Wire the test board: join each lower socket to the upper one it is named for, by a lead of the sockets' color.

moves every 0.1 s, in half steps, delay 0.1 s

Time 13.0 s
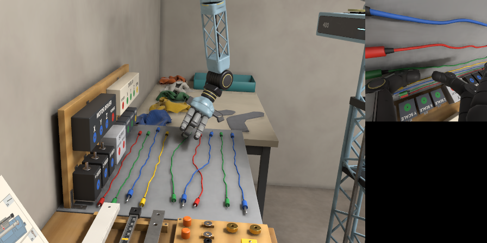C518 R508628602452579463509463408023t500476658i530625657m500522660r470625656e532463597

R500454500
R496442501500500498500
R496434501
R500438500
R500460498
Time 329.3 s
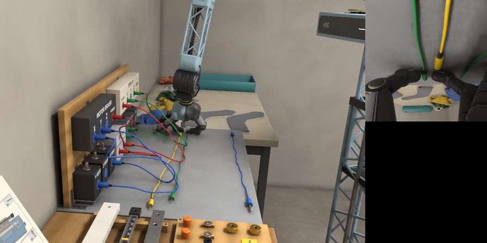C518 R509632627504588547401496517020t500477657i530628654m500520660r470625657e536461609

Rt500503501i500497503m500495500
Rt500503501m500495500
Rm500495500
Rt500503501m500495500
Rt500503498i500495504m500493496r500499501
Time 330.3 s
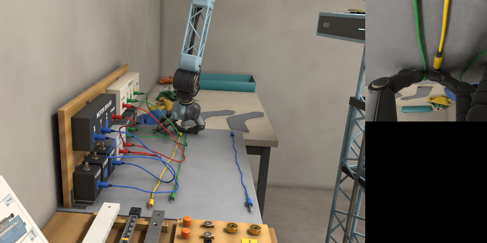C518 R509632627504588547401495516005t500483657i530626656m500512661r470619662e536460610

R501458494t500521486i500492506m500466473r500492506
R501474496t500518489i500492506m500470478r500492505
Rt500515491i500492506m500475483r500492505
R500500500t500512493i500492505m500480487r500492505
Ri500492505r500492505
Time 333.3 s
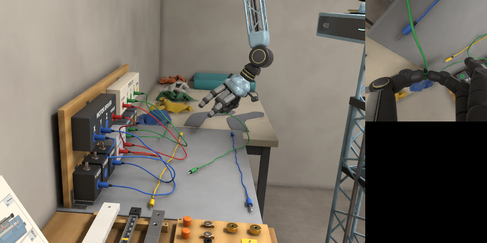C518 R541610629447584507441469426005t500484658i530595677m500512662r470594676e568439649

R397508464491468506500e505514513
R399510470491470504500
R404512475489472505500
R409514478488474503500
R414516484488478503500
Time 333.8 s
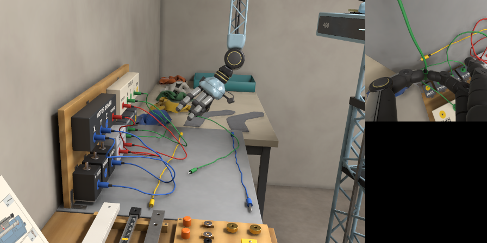C518 R514612619445582485466461415005t500484658i530595677m500512662r470594676e569443652

R415518488490480502500e545572562
R421518493490482502500e557586569
R427518496490484502500e568602573
R436516498491488504500
R447514500493492504500
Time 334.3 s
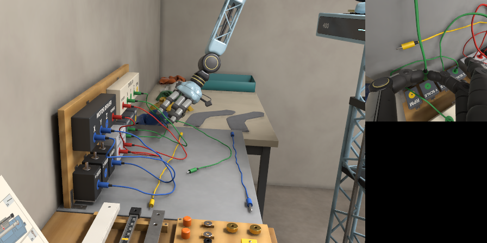C518 R492617616449580468482454413005t500484658i530595677m500512662r470594676e579462666

R451512503494492501500e572622547
R449512501492492502500t500523484m500463469e558626530
R445516500492490502500t500520486i500498501m500467474r500498501e535618511
R456512498494492501500t500518488m500470477e518582500
R479506497t500517490i500498501m500472481e508538498
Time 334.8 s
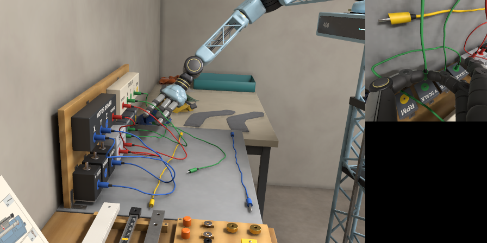C518 R478621616451577459490448415005t500484658i530594677m500512662r470594676e594493676

R496500499498500502500t500514492i500498500m500476484r500498501e502506500
Rt500513493i500499500m500478486r500500501e500498500
Ri500501499r500501500
Ri500502499
hold
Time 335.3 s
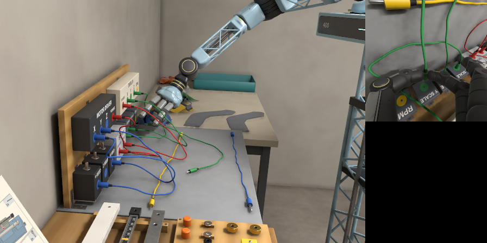C518 R475622615451576457492447416005t500484659i530592677m500512662r470593677e595498676

R490498502
R474498504
R462500504500500498500i500501500r500501499
R460500505
R464500504502500498500
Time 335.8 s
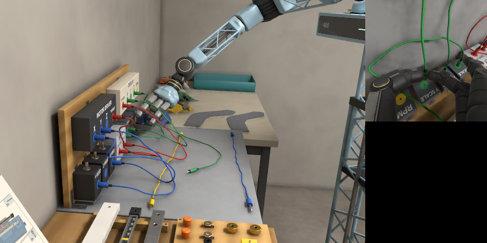C518 R471622616452576456492447416005t500484659i530594677m500512662r470593677e593500674

R466500504502500498500
R471502500
R479504499t500515491m500475483
R485504497t500518488m500471479r500501500
R487502499t500520487m500468476
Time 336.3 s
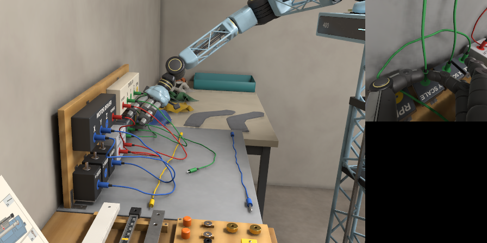C518 R463623616453577457491447416005t500484659i530594677m500512662r470594676e588504670

R490502500t500522484m500465472
Rt500524482m500462468
Rt500525481m500461467
hold
hold
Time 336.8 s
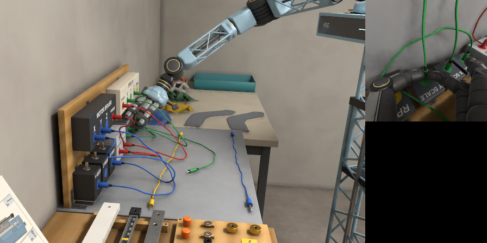C518 R461623616453577457492447416005t500484659i530594677m500512662r470595676e587505670

R495498503
R495494505
R494492508
R492492508
R493494506
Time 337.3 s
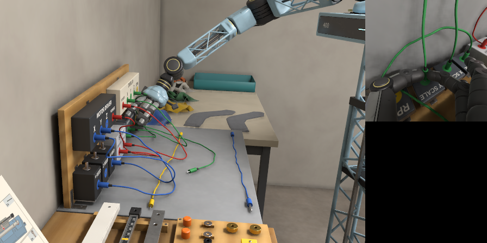C518 R461622616453577457492447416004t500484660i530594677m500511662r470595676e587504670

hold
hold
Rt500526480
hold
R495498503
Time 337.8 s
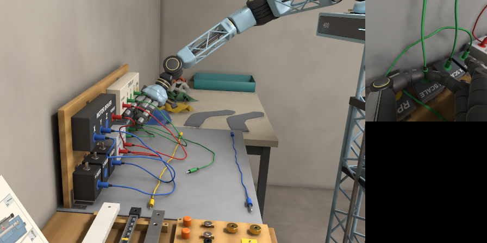C518 R461622617453577457492447416004t500484660i530594677m500511662r470595676e587504670

R493496504
hold
R493498504
hold
hold
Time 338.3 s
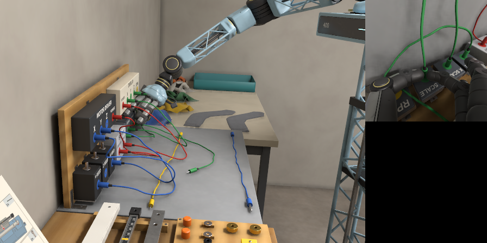C518 R460622617453577457492447415004t500483660i530594677m500510661r470595676e586504670

R498500500t500527480i500501499m500462468
R500500500500500500500t500519486i500509495m500473479r500506497
R502500500t500505494i500520489m500494493r500513493
Rt500495497i500527483m500508498r500525484
R512500497t500494498i500519487m500511499r500518489
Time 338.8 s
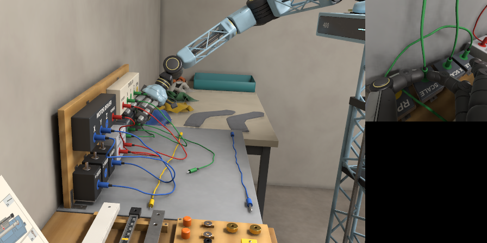C518 R460622617452577457492447415005t500483659i530608670m500511660r470603672e587504670

R522498497t500493499i500512490m500511500r500514490
R522500497495504505500t500496500m500506501r500511491
R515508495490506512500t500499500m500501500r500514487
R508514492487508517500r500513488
R503514493487510517500r500509491
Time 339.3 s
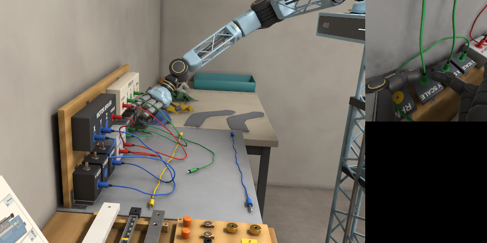C518 R464623616447572455493443418021t500477658i530624657m500521660r470627655e592507672

R501510496490508512500r500499501
Rr500493507
Rr500495505
hold
Rt500502500m500499500r500501499
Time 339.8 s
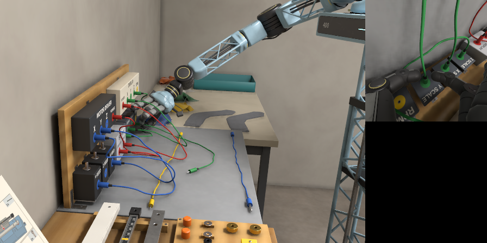C518 R464624615441566454493438422020t500477658i530624657m500521660r470624658e600518673

R498498500t500505500m500495500r500501499
R496498501
Rt500504500m500495500
Rt500503500m500495500
R500500500t500503500m500495500
Rt500503500m500495500
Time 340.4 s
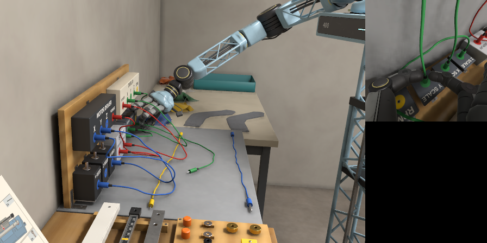C518 R464624615441566453493438422009t500482658i530624657m500515660r470623659e600518673

Rt500504500m500495500
Rt500500499m500499500
R494500499t500509495i500497503m500486492r500500499
R490500500t500518488i500494505m500473480r500497503
R486500501t500523484i500493506m500465471r500493505
